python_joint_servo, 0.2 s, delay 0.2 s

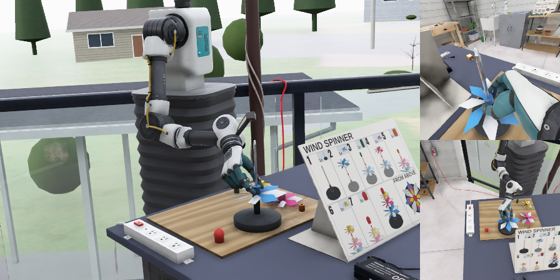R joints 1 19 92 -26 -60 117, 487 -445 117, 67 0 -74, 0 -100 0, 19, tips 15 22 125, 15 70 125, 6 43 71, -10 41 62, -22 40 56. Torso joints 448. Base. Camera 1102 -1669 595, -51 83 -24, 86 51 -6
arm.servo_j([0.010, 0.323, 1.600, -0.461, -1.041, 2.045])
arm.gripper.move(0.019)
arm.move_thumb(0.015, 0.022, 0.125)
arm.move_index(0.015, 0.070, 0.125)
arm.move_middle(0.006, 0.043, 0.071)
arm.move_ring(-0.010, 0.041, 0.062)
arm.move_little(-0.022, 0.040, 0.056)
torso.move(0.448)
base.move(0.000, 0.000, 0.000)

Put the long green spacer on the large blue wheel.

arm.servo_j([-0.133, 0.402, 1.805, -0.353, -1.081, 1.988])
arm.gripper.move(0.018)
arm.move_thumb(0.015, 0.023, 0.125)
arm.move_index(0.015, 0.071, 0.125)
arm.move_middle(0.006, 0.043, 0.073)
arm.move_ring(-0.010, 0.041, 0.064)
arm.move_little(-0.021, 0.039, 0.059)
